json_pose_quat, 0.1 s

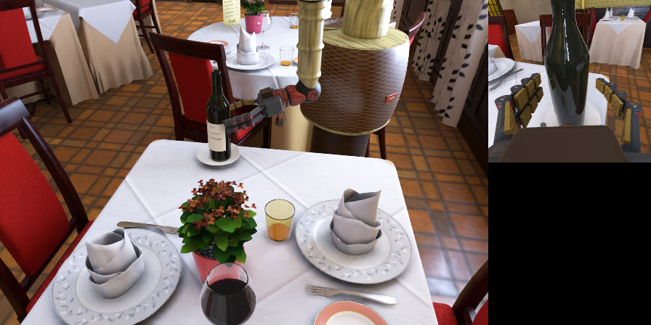R 7 -586 150, -38 -89 -25, -92 40 -1, 100. Camera 894 -1134 712, -67 47 -58, 58 82 -1
{"arm": {"position": [0.007, -0.586, 0.150], "rotation": [0.511, 0.433, -0.661, 0.339], "gripper": 0.100}}

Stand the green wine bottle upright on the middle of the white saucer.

{"arm": {"position": [0.024, -0.547, 0.164], "rotation": [0.513, 0.430, -0.662, 0.336], "gripper": 0.131}}
